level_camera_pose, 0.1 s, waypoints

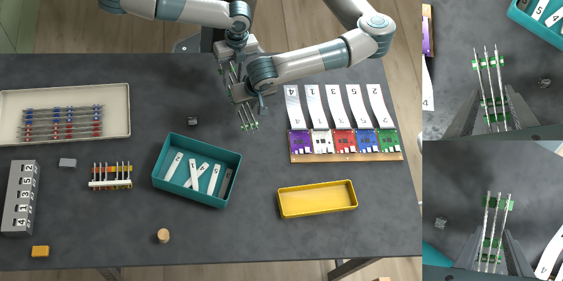R 139 1230 814, 4 99 -16, 95 1 32, 38. L 172 1230 715, -6 98 17, -95 0 -32, 50. Base. Camera 1349, 5 90 44, 100 -6 0
R535808453504599484595501532038 L543807429494598517405500468050 B500500500

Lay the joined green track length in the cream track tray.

R535807454504599484595501532000 L543802429494599516405500468050
